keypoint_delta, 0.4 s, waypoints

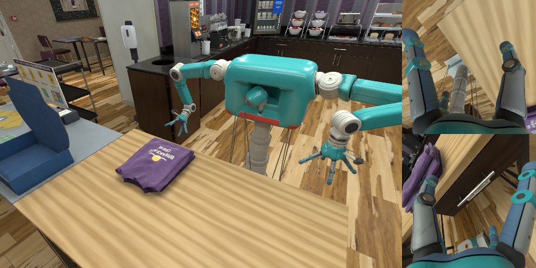R -201 800 1271, -47 45 -76, 25 89 38, 126, tips 0 -73 123, 97 0 108, 0 73 123, -95 0 110. L 483 591 627, -1 100 0, -30 0 -95, 126, tips 0 73 123, 95 0 110, 0 -72 123, -96 0 109. Base. Camera 1590, -1 55 84, 100 2 0

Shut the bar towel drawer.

done
